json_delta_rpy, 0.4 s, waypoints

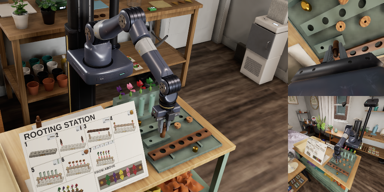R 675 12 69, 1 0 -100, 7 100 0, 21. Base. Camera 1536 -715 1019, -67 47 -58, 53 85 8

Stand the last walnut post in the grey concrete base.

{"arm": {"position": {"x": -11.4, "y": -7.5, "z": 78.9}, "rotation": {"roll": -0.1, "pitch": -0.2, "yaw": 0.0}, "grip": 0.00}}
